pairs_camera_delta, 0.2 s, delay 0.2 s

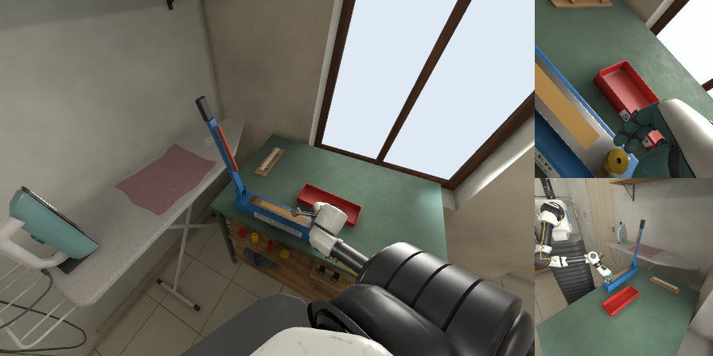R 189 175 791, -1 69 72, 20 -71 68, 31, tips 15 24 124, 24 70 125, 7 70 125, -10 40 66, -22 39 59. Base. Head -33 46. Camera 792, 0 -69 -72

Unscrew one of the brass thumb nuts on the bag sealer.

position x=-1 y=+0 z=+0 rotation rx=-0.1 ry=+34.9 rz=+35.9 thumb thumb_x=-1 thumb_y=+0 thumb_z=+0 index index_x=+0 index_y=+0 index_z=+0 middle middle_x=+0 middle_y=+0 middle_z=+0 ring ring_x=+0 ring_y=+0 ring_z=+0 little little_x=+0 little_y=+0 little_z=-1
